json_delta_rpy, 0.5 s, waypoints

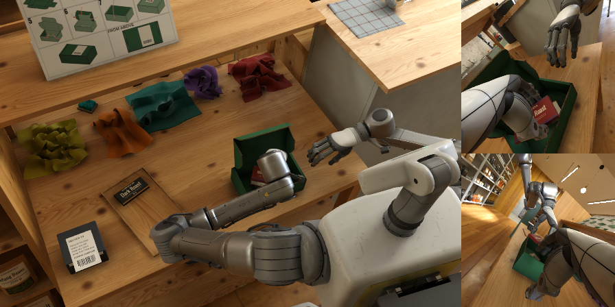R 517 -141 96, -2 50 -87, -4 87 50, 79, tips 11 3 134, 25 98 135, 7 99 136, -12 99 131. L 500 39 110, -1 1 -100, -87 49 1, 51, tips 13 -18 134, 25 -85 136, 6 -86 135, -12 -85 131. Base. Camera -277 500 1433, 55 -21 -81, -29 -95 5

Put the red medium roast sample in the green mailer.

{"right": {"position": {"x": -0.3, "y": -0.1, "z": 0.1}, "grip": 0.77, "thumb": {"thumb_x": -0.3, "thumb_y": -0.7, "thumb_z": 0.0}, "index": {"index_x": 0.0, "index_y": 0.2, "index_z": 0.0}, "middle": {"middle_x": 0.0, "middle_y": 0.2, "middle_z": 0.0}, "ring": {"ring_x": 0.1, "ring_y": 0.2, "ring_z": 0.0}}, "left": {"position": {"x": 16.0, "y": -18.7, "z": -4.7}, "rotation": {"roll": -0.2, "pitch": -0.4, "yaw": 0.0}, "grip": 0.35, "thumb": {"thumb_x": -1.0, "thumb_y": -8.0, "thumb_z": -1.0}, "index": {"index_x": -0.9, "index_y": 4.9, "index_z": -1.0}, "middle": {"middle_x": 0.0, "middle_y": 2.9, "middle_z": -1.0}, "ring": {"ring_x": 0.0, "ring_y": 1.4, "ring_z": -0.1}}}
